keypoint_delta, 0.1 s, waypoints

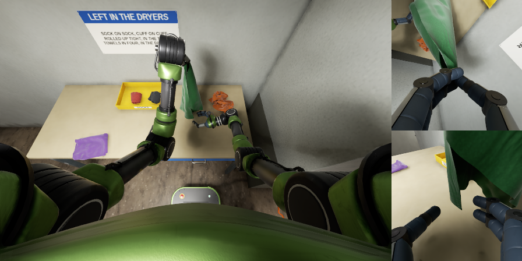R 7 819 507, -80 38 46, 50 0 87, 49, tips 0 -34 145, 12 33 147, -12 33 147. L -52 431 583, 27 80 53, -54 -34 78, 0, tips 0 4 145, 12 1 146, -12 -4 148. Base. Head 0 63. Camera 1784, 0 89 45, 100 0 0

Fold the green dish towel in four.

R486502505503502505499502497t500500500i500500500m500500500 L500500500t500477487i500516491m500522488 B501500500 E500500
